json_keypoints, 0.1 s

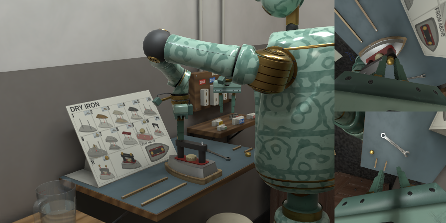R 364 -251 182, 0 1 -100, 94 33 0, 35. L 428 40 137, 0 0 -100, 55 -84 0, 21. Base. Camera -249 1285 525, 49 -84 -21, -87 -50 -3
{"right": {"points": [364.5, -252.3, 302.0, 338.0, -259.8, 182.0, 390.2, -241.7, 182.0]}, "left": {"points": [427.9, 40.3, 257.0, 438.9, 23.2, 137.0, 416.5, 57.5, 137.0]}, "base": [0.0, 0.0, 0.000]}

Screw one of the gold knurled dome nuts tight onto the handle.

{"right": {"points": [364.7, -251.9, 302.0, 338.1, -259.5, 182.1, 390.4, -241.4, 182.1]}, "left": {"points": [428.4, 41.0, 256.7, 429.2, 23.7, 136.7, 427.3, 58.7, 136.7]}, "base": [0.0, 0.1, 0.000]}
